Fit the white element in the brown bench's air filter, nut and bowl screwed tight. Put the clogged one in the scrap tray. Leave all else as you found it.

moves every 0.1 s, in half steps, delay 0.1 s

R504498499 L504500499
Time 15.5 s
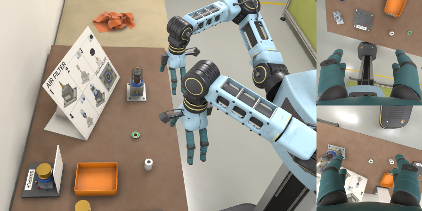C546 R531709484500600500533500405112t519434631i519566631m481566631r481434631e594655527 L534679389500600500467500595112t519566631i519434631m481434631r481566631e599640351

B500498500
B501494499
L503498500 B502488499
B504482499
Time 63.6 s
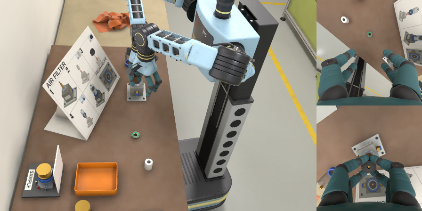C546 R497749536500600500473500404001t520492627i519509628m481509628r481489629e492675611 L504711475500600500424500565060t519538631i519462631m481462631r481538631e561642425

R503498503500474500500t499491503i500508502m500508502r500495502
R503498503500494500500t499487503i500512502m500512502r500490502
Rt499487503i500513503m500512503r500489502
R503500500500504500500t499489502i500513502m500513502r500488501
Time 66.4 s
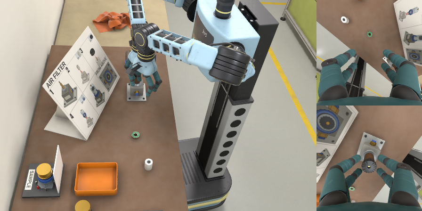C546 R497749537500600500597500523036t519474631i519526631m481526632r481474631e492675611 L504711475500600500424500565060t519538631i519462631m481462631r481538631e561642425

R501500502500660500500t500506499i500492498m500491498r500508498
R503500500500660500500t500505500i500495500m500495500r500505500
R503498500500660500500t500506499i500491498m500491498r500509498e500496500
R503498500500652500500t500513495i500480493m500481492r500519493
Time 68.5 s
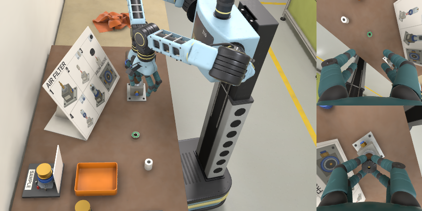C546 R497750537500600500597500474008t519488629i519512629m481512629r481487629e492675610 L504711475500600500424500565060t519538631i519462631m481462631r481538631e561642425

R501498502500340500500i500478488m500478488r500524487e500500500
R501496502500340500500t499511495i500479489
R501496502500340500500t499509496i500480490m500481490r500521489
R501496502500340500500t499508497i500482491m500485492r500518491e500496500
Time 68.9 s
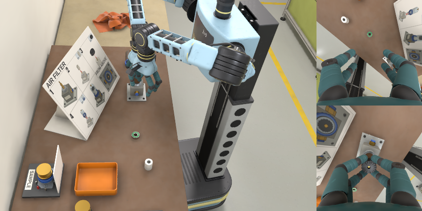C546 R497750537500600500581500558006t520489628i519511629m481510629r481489629e492676610 L504711475500600500424500565060t519538631i519462631m481462631r481538631e561642425

R501496502498340501500t499507497i500483492m500486493r500517492
R501496502498340501500t499506497i500484492m500487493r500516492
R500496500500340500500i500485493m500488494r500515493
R502496499500340500500t499506498i500486494m500489495r500514493e500496500
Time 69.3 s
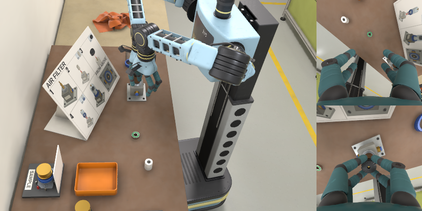C546 R497749537500600500507500600007t520488629i519512629m481510629r481489629e492676611 L504711475500600500424500565060t519538631i519462631m481462631r481538631e561642425

R502496499500340500500i500485493r500515493
R502498499500340500500t499507497i501484492m501487494r501516492
R502498499500340500500
R503498500500342500500t498505497i501486493m501489494r501514493e500498500
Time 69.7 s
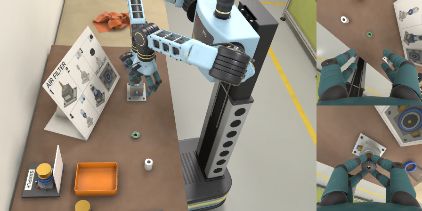C546 R497749537500600500428500569007t520489629i519512629m481510629r481489629e492675610 L504711475500600500424500565060t519538631i519462631m481462631r481538631e561642425

R503498500500342500500t498505498i501486494m501489495r501513494
R504496499500340500500i501486494m501489495r501513494
R504496499500340500500t499507497i501483491m501487493r501516492
R504498499500340500500t499508497i501482491m501486493r501517492e500498500
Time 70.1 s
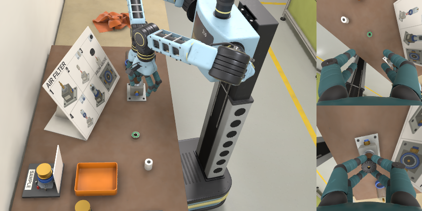C546 R497749537500600500401500489008t519488629i519512629m481510629r481489629e492675611 L504711475500600500424500565060t519538631i519462631m481462631r481538631e561642425

R503498500500340500500i501482491m501486493r501517492
R504496502500340500500i501483492m501486493r501517492
R504496502500340500500
R504498502500348500500t499505498i501487494m501490495r501512494e500498497
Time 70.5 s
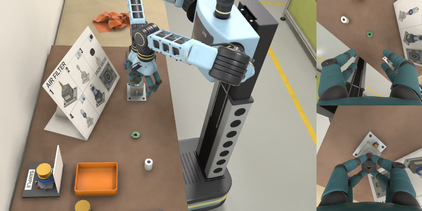C546 R497749537500600500445500416007t519488629i519512629m481510629r481489629e492676611 L504711475500600500424500565060t519538631i519462631m481462631r481538631e561642425

R504498502501390502500t500502499i500496498m500496498r500504498
Rt500499500i500501500m500501500r500499500
Rt500498500i500501500m500502500r500498500
R504498502500496500500t500499500m500501500r500499500
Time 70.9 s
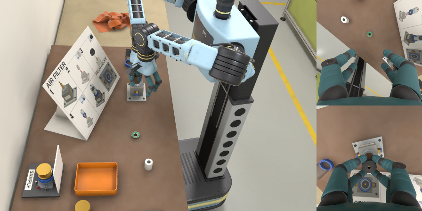C546 R497749537499600500490500401011t520487629i519514629m481512629r481487629e492675611 L504711475500600500424500565060t519538631i519462631m481462631r481538631e561642425

R504498502500504500500t500497500i500501500m500502500r500498500
R504498502500516500500t499495500i500504500m500506500r500495500
R504498502500556500500t499492502i500507501m500509501r500492501
R503498500500602500500t499493502i500508501m500510501r500490501
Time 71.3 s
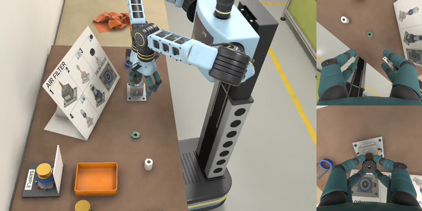C546 R497749537499600500481500402019t519482629i519518630m481517630r481483630e492675611 L504711475500600500424500565060t519538631i519462631m481462631r481538631e561642425

R503500500500636500500i500505501m500507501r500494501
R500500500500650500500m500503501r500497501e499500498
R500500500499656498500
R501498502500658500500
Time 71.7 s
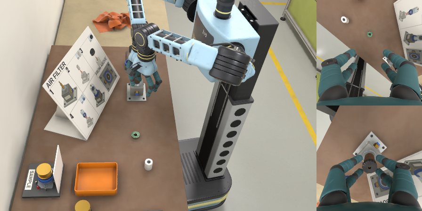C546 R497749537500600500418500443028t519478631i519522631m481523631r481477631e492675610 L504711475500600500424500565060t519538631i519462631m481462631r481538631e561642425

R503498500500660500500e500498503
R503498500498660501500
R503500500498660501500
R501500502498660501500e500498497
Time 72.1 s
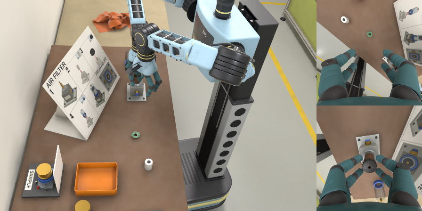C546 R497749537500600500404500527028t518478631i519522631m481523631r481477631e492675611 L504711475500600500424500565060t519538631i519462631m481462631r481538631e561642425

R501500502500660500500
R501498502500658500500
R503500500500658500500
R503500500500660500500e500496500
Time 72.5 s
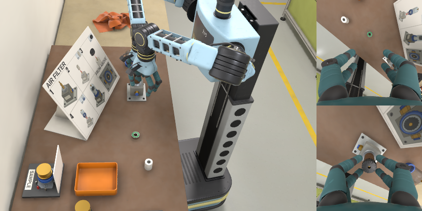C546 R497749537500600500459500591028t518478631i519522631m481523631r481477631e492675611 L504711475500600500424500565060t519538631i519462631m481462631r481538631e561642425

R503500500500660500500
R503498500500660500500
R503498500500660500500
R501498502500660500500
